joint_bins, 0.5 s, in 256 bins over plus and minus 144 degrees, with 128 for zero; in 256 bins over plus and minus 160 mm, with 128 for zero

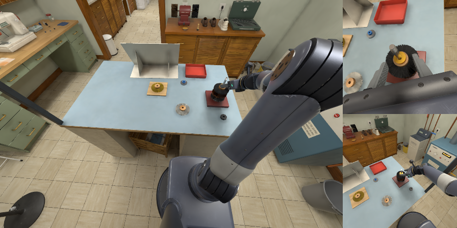R joints 29 29 91 55 43 92, 576 -147 1009, 65 28 -71, 38 -93 -2, 58. Torso joints 478. Base. Head 4 56. Camera 12 158 1492, 56 4 -83, 7 -100 0

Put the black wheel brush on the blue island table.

126 132 127 131 125 126 122 128 128 128 128 128 128
